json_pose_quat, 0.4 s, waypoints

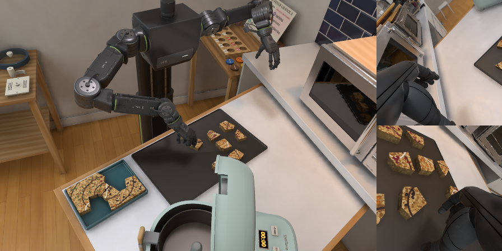R 470 -142 61, 4 -6 -100, 75 67 -1, 35, tips 13 6 104, 13 72 105, 5 37 62, -8 33 55, -18 33 50. L 401 300 297, 0 -1 -100, -100 0 0, 81, tips 13 10 103, 18 -89 104, 3 -90 105, -11 -90 102, -24 -88 86. Base. Camera 1141 -608 991, -58 40 -71, 53 85 5
{"right": {"position": [0.470, -0.142, 0.061], "rotation": [0.030, 0.408, 0.912, -0.019], "gripper": 0.035, "thumb": [0.013, 0.006, 0.104], "index": [0.013, 0.072, 0.105], "middle": [0.005, 0.037, 0.062], "ring": [-0.008, 0.033, 0.055], "little": [-0.018, 0.033, 0.050]}, "left": {"position": [0.401, 0.300, 0.297], "rotation": [0.002, 0.708, -0.707, 0.003], "gripper": 0.081, "thumb": [0.013, 0.010, 0.103], "index": [0.018, -0.089, 0.104], "middle": [0.003, -0.090, 0.105], "ring": [-0.011, -0.090, 0.102], "little": [-0.024, -0.088, 0.086]}, "base": [0.000, 0.000, 0.000]}

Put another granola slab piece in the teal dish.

{"right": {"position": [0.463, -0.088, 0.054], "rotation": [0.002, 0.476, 0.880, -0.001], "thumb": [0.013, 0.007, 0.104], "index": [0.013, 0.071, 0.105]}, "left": {"position": [0.401, 0.300, 0.296], "rotation": [0.003, 0.708, -0.707, 0.003]}}
